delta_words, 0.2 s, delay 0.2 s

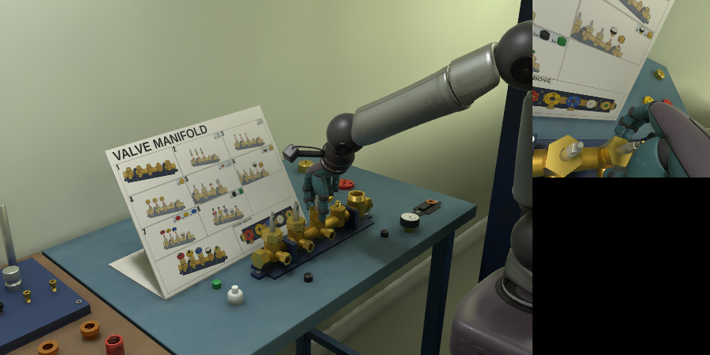R 105 547 1129, 1 100 -1, -25 1 97, 46, tips 15 16 124, 24 78 125, 7 78 126, -10 41 65, -22 40 58. Base. Camera 632, 0 38 92, 100 1 0

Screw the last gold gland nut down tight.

R near 1 ccw 34t500499500i500500500m500500500r500500501l500499501 B500500500
